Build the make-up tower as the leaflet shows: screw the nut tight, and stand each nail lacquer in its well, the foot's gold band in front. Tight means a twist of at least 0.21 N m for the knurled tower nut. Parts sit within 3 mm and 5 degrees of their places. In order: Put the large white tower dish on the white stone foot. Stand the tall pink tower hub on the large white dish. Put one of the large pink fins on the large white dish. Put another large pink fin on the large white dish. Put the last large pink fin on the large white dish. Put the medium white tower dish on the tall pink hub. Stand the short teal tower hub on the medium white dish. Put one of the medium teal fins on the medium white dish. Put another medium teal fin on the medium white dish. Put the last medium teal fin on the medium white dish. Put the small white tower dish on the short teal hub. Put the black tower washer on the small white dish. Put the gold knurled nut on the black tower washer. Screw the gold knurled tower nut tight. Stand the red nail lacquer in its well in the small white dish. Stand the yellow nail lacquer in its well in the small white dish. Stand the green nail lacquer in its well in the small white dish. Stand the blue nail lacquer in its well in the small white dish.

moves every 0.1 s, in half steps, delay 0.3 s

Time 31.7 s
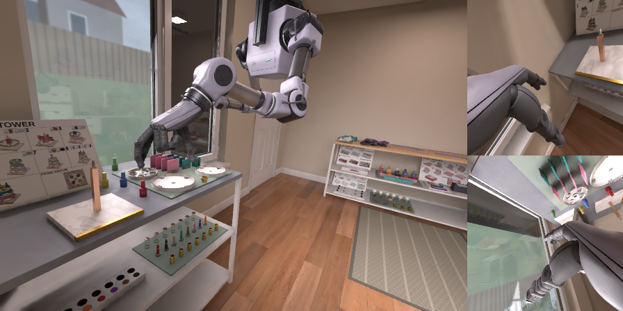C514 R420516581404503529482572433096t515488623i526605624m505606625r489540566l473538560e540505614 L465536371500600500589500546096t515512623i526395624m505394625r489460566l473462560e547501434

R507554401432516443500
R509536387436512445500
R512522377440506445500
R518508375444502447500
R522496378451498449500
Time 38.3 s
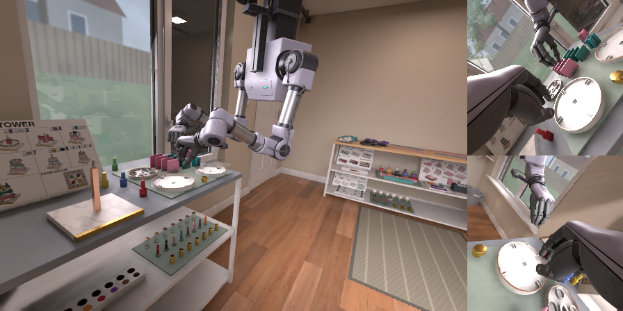C514 R440564504501593463501463407015t515532624i522562625m505562625r489541566l473538560e510549571 L455564461457589514555538426015t515468624i522438625m505438625r489460566l473462560e552548477

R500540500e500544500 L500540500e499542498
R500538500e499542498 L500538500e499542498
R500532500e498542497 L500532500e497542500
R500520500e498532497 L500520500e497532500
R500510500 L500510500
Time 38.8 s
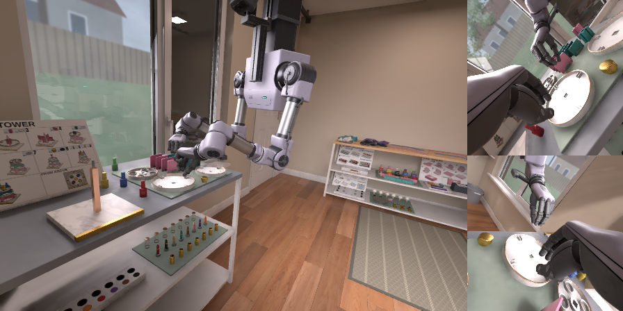C514 R440575504501593463501463407015t515532624i522562625m505562625r489541566l473538560e510560571 L455575461458590514555538426015t515468624i522438625m505438625r489460566l473462560e552559477

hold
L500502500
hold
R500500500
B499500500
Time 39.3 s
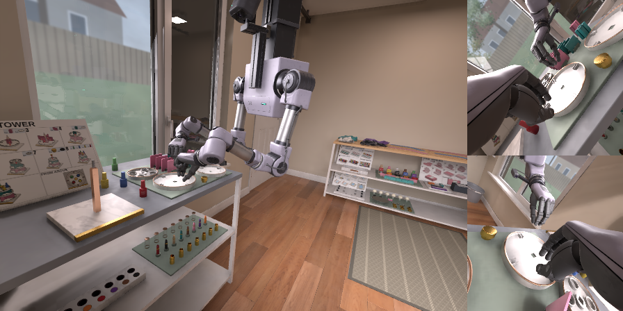C514 R440579504501593463501463407015t515532624i522562625m505562625r489541566l473538560e509564571 L455579461457589513555538426015t515468624i522438625m505438625r489460566l473462560e551563477

B491499500
B476498501
B461498501
R509504506500500500500 B452498501
B455498500
B468498500
